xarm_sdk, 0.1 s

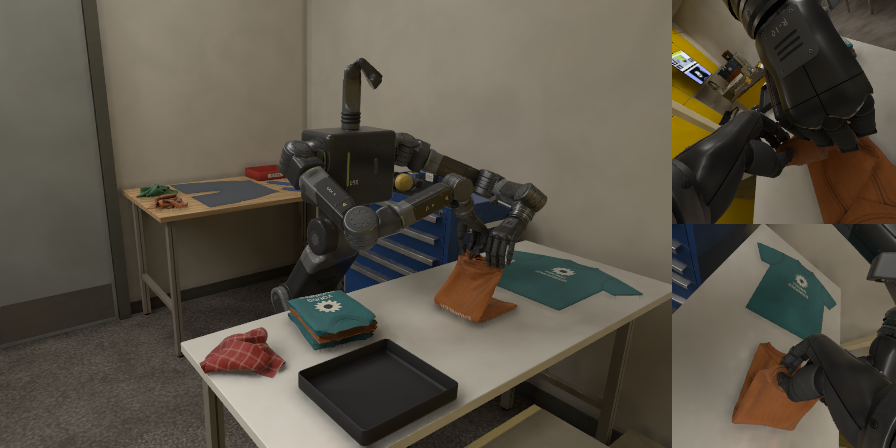R 396 144 963, -4 -18 -98, 17 97 -19, 0, tips 16 47 120, 20 61 126, 5 58 125, -13 53 122, -28 55 109. L 503 149 963, 2 -18 -98, -11 98 -18, 0, tips 19 -45 121, 24 -61 126, 3 -59 126, -13 -52 122, -27 -53 109. Base. Camera 1323 -1035 1482, -77 57 -29, 59 81 2
right.set_servo_cartesian([396.2, 143.5, 963.3, -169.1, -0.4, 169.7])
right.set_gripper_position(0)
right.move_thumb(15.8, 46.7, 120.3)
right.move_index(19.9, 61.3, 125.6)
right.move_middle(4.5, 58.5, 124.8)
right.move_ring(-12.5, 53.2, 121.8)
right.move_little(-27.6, 55.0, 109.3)
left.set_servo_cartesian([503.5, 149.0, 962.7, -169.7, 0.1, -173.7])
left.set_gripper_position(0)
left.move_thumb(19.0, -44.7, 121.5)
left.move_index(23.9, -60.5, 126.5)
left.move_middle(3.2, -58.6, 126.1)
left.move_ring(-12.6, -51.7, 121.8)
left.move_little(-27.4, -52.8, 109.2)
base.move(0.0, 0.0, 0.0)

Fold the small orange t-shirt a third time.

right.set_servo_cartesian([396.6, 166.4, 945.2, -168.7, -0.1, 169.5])
right.set_gripper_position(2)
right.move_thumb(19.1, 68.2, 108.6)
right.move_index(19.6, 40.8, 117.4)
right.move_middle(4.8, 50.3, 120.8)
right.move_ring(-12.5, 53.3, 121.8)
right.move_little(-27.5, 54.9, 109.3)
left.set_servo_cartesian([503.7, 171.7, 944.6, -168.7, -0.1, -173.7])
left.move_thumb(19.3, -69.3, 108.1)
left.move_index(20.1, -39.0, 117.2)
left.move_middle(4.3, -46.3, 120.2)
left.move_ring(-12.6, -51.2, 121.8)
left.move_little(-27.3, -52.7, 109.2)
base.move(0.1, 0.0, 0.0)
